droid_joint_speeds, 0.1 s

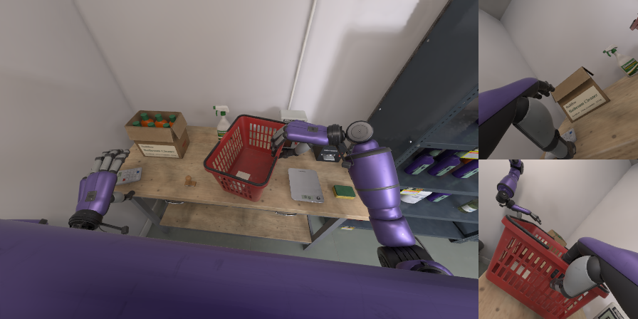R joints 26 20 -13 107 76 -78 -45, 702 -117 1103, 16 45 -88, 20 86 47, 0, tips 26 67 217, 36 93 219, 8 91 219, -22 93 212, -48 101 190. L joints 15 90 -80 132 -61 -79 133, 528 620 1014, 73 17 -67, -65 -15 -74, 168, tips 26 -5 218, 42 -218 200, 7 -221 208, -27 -222 194, -54 -181 180. Torso joints 635. Camera 117 8 1672, 67 8 -73, 11 -99 0

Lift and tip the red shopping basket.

[0.03, -0.02, -0.09, 0.40, -0.22, 0.14, -0.16, 1.00, 0.000, 0.000, 0.000, 0.000, 0.000, 0.000, 0.000, 0.000, 0.000, 0.000, 0.000, 0.000, 0.000, 0.000, 0.000, 0.00, -0.01, 0.00, 0.01, 0.01, 0.00, -0.03, 0.00, 0.000, 0.000, 0.000, 0.003, -0.028, -0.021, 0.000, -0.016, -0.003, -0.003, -0.017, -0.004, 0.000, 0.000, 0.000, 0.000]
